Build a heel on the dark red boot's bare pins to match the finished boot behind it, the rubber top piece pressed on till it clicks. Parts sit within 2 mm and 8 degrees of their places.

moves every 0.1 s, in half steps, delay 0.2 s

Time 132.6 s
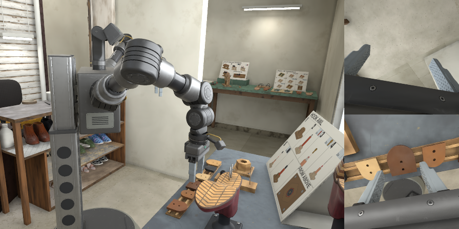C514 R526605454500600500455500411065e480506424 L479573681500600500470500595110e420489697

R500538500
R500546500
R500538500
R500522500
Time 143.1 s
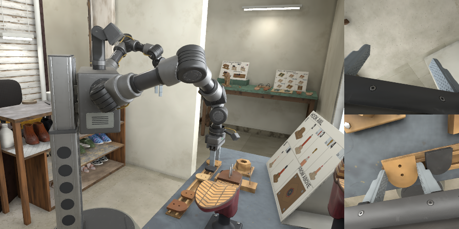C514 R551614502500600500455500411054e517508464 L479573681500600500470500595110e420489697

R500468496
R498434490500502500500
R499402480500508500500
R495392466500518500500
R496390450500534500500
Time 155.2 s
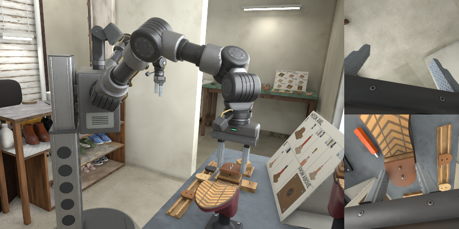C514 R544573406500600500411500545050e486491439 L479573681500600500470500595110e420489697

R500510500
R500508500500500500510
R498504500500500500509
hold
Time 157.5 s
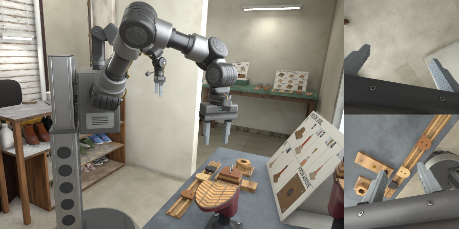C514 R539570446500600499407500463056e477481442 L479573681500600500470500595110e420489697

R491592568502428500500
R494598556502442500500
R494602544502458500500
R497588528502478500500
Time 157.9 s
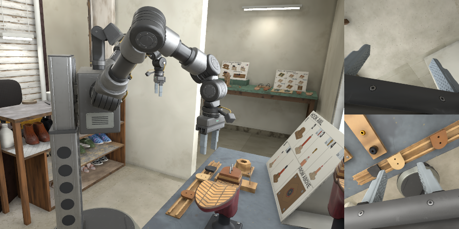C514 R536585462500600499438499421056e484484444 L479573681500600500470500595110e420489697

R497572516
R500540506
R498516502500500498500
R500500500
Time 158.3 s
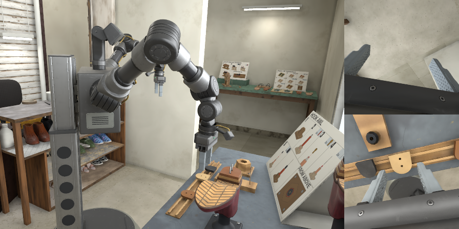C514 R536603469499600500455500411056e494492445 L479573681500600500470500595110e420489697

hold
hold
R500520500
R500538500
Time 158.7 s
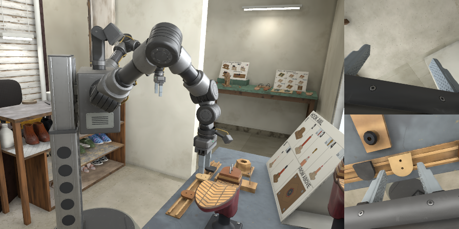C514 R535605469500600500455500411056e495494444 L479573681500600500470500595110e420489697

R500546500
R500538500
R500522500
hold
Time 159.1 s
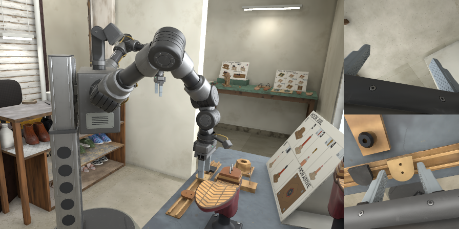C514 R536611469500600500455500411056e498497444 L479573681500600500470500595110e420489697

R500500500
R500500500500500500479
hold
R500500500
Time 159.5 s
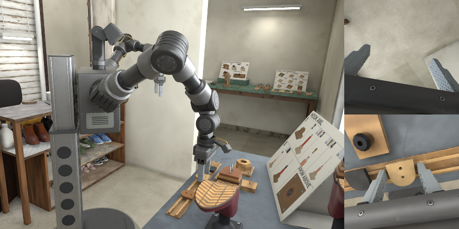C514 R536613469500600500455500411056e499499444 L479573681500600500470500595110e420489697

hold
hold
hold
R500468498
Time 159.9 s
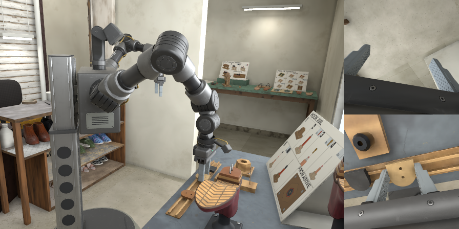C514 R536614469500600500455500411047e499499444 L479573681500600500470500595110e420489697

R500436494500504500500
R501404488500516500500
R501392478500532500500
R504386464500550500500
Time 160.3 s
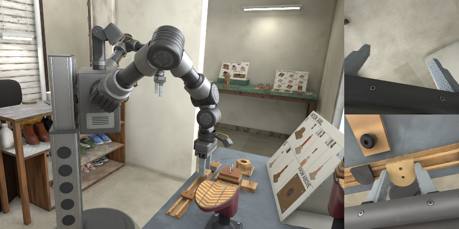C514 R536606468500600500453500411046e496496444 L479573681500600500470500595110e420489697

R506392452500566502500
R509400438500574502500
R509408428500576502500
R510420414500576502500
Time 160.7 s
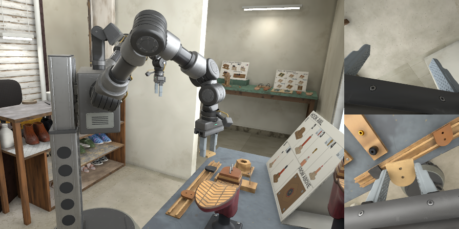C514 R537584461500600501425501434046e484486441 L479573681500600500470500595110e420489697

R512432404498576502500
R515448395498578502500
R515460391498576500500
R515474385500576500500
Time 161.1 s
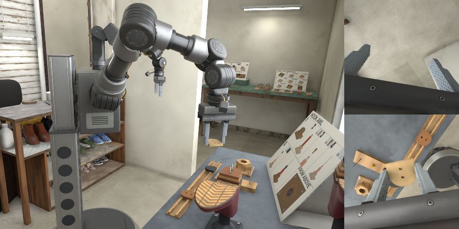C514 R539569444500600501402500480046e476482440 L478573681500600500470500595110e420489697

R515482383498572500500
R515496383498560500500
R515506391498544500500
R512522412498524500500
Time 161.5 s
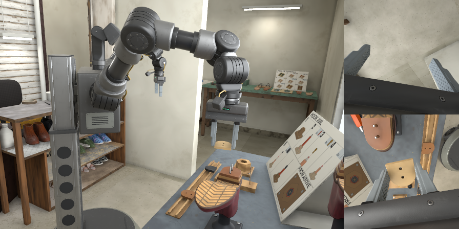C514 R541563421500600501405500531046e479485439 L479573681500600500470500595110e420489697

R509528438498510500500
R503522468
R501510488
hold
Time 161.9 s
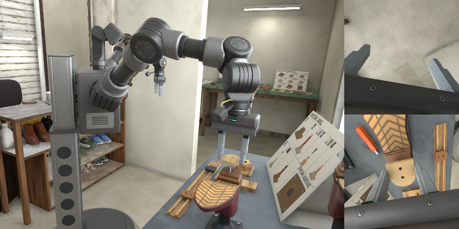C514 R543567406500600501411500545046e486491438 L479573681500600500470500595110e420489697

hold
hold
hold
hold
R500504500
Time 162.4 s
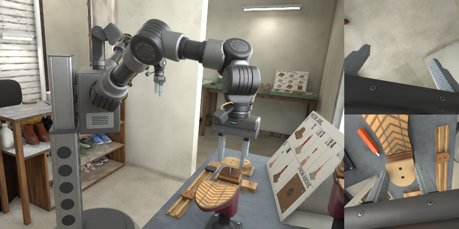C514 R543568405500600500411500545046e486492438 L479573681500600500470500595110e420489697

R500508500
R500512500
R500510500
R500510500
R500510500
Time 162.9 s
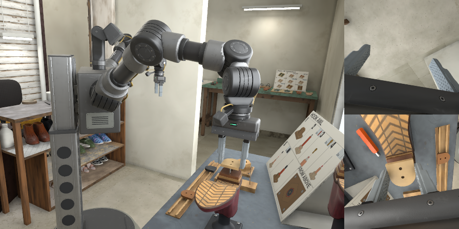C514 R543569405500600500411500545046e486493437 L479573681500600500470500595110e420489697

R500512500
R500512500
R500512500
R500510500500500500510
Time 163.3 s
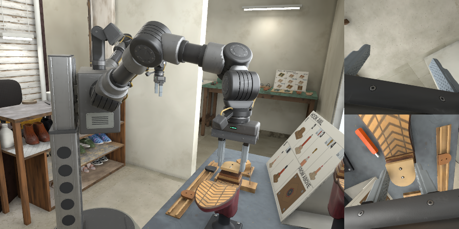C514 R543571405500600500411500545046e486494436 L479573681500600500470500595110e420489697

R500506500500500500509
hold
hold
hold
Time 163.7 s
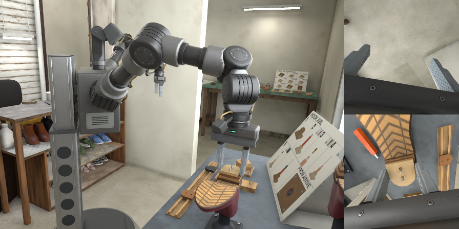C514 R543574405500600500411500545056e486495435 L479573681500600500470500595110e420489697

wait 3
R498470504
R491442512500496500500
R472440541500476500500
R451462568500454500497
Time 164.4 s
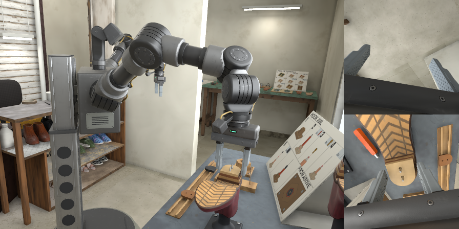C514 R543572405500600500411500545055e486494436 L479573681500600500470500595110e420489697

R442492580500436500500
R445516576500424500500e433470487
R453538568500418502500
R457552562500416502500
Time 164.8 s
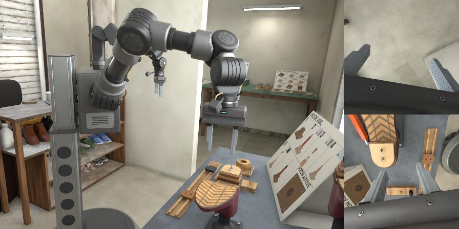C514 R536564416501600500402501519052e475485436 L478573681500600500470500595110e420489697

R462564556502418500500
R466572549502418500500
R472580541502416500500
R479584533500418500500
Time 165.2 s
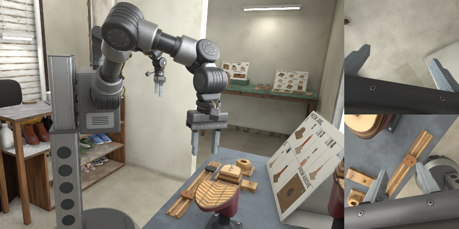C514 R527573429500600499407500464052e466483433 L479573681500600500470500595110e420489697

R481594527500426500500
R485598523500436500500
R489590516500460500500
R494572508500482500500
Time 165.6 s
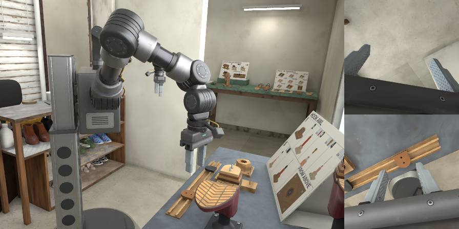C514 R522590436500600500440500420052e467489429 L479573681500600500470500595110e420489697

R496540504
R498514502
hold
hold
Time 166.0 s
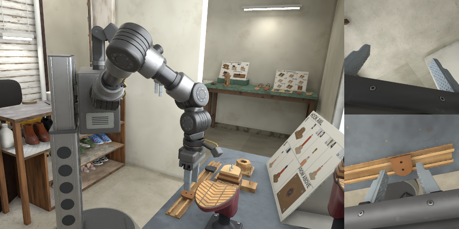C514 R521605438500600500456500410052e472497425 L479573681500600500470500595110e420489697

hold
R498520500
R496538500
R496546500
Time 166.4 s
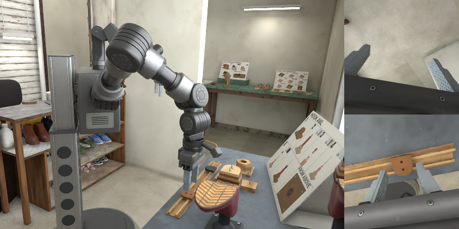C514 R521605438500600500455500410052e472497425 L479573681500600500470500595110e420489697

R500540500
R500524500
hold
hold
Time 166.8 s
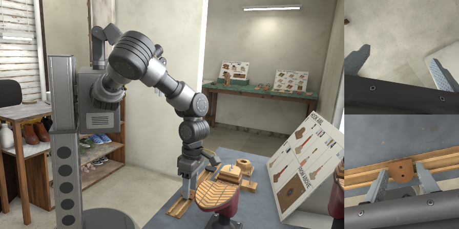C514 R520613438500600500455500411052e475502423 L479573681500600500470500595110e420489697

R500498500500502500479
R500500500
hold
hold
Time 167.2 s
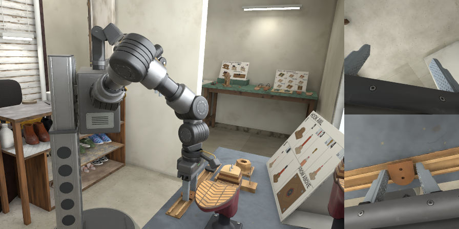C514 R520614438500600500455500411052e475503423 L479573681500600500470500595110e420489697

hold
hold
R500470500e490474510
R502436498500506500500e477452517
R504404492500526500500e465436522
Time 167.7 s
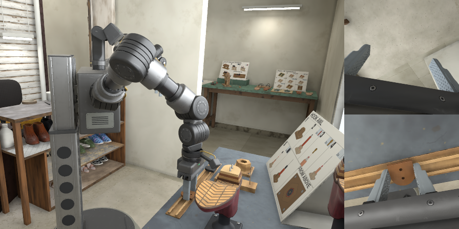C514 R520614438500600500455500411043e475503423 L479573681500600500470500595110e420489697

R506394490500548500500
R513392485500566500500
R517398479500578500500
R521404469500582500500
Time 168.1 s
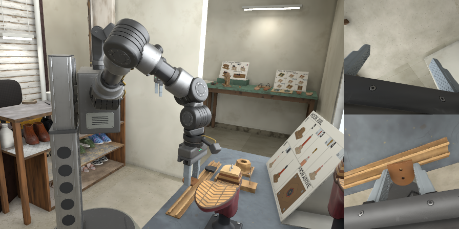C514 R521598437500600500441500419043e469493427 L479573681500600500470500595110e420489697

R524408463500582500500
R530416453500582500500
R538426446500580502500
R547440434502580502500
